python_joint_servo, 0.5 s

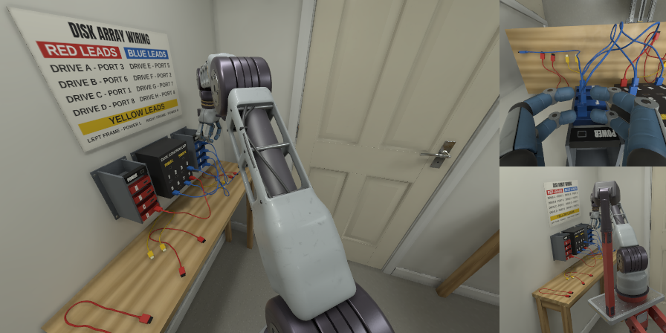R joints 19 45 53 4 78 -140, 967 -219 1102, 8 4 -100, -50 87 0, 20, tips 19 -18 131, 18 18 131, -18 18 131, -18 -18 130. Torso joints 419. Base. Camera 277 132 1414, 65 -56 -51, -65 -76 0
arm.servo_j([0.332, 0.793, 0.923, 0.069, 1.366, -2.435])
arm.gripper.move(0.020)
arm.move_thumb(0.019, -0.018, 0.131)
arm.move_index(0.018, 0.018, 0.131)
arm.move_middle(-0.018, 0.018, 0.131)
arm.move_ring(-0.018, -0.018, 0.130)
torso.move(0.419)
base.move(0.000, 0.000, 0.000)

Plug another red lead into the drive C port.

arm.servo_j([0.397, 0.567, 1.312, 0.050, 1.183, -2.116])
arm.move_thumb(0.018, -0.018, 0.130)
